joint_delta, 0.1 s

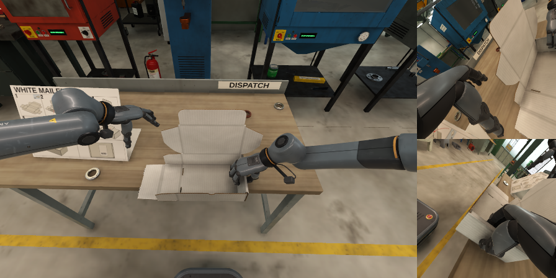R joints 68 66 -111 97 -29 26 79, 448 -129 837, 1 5 -100, 2 100 5, 14, tips 18 34 122, 25 63 124, 6 64 123, -14 65 120. L joints 58 93 -76 126 69 -27 23, 542 228 1002, 6 -5 -100, -80 60 -8, 96, tips 17 13 122, 29 -106 124, 6 -107 125, -18 -107 121. Torso joints 714. Base. Head 0 50. Camera 127 0 1464, 64 0 -77, 0 -100 0

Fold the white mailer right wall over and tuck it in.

R523488476495483493528486t502522491i499487496m500496499r500500500 L501497500499499498501500t500500501i500500500m500499500r500501500 B500500500
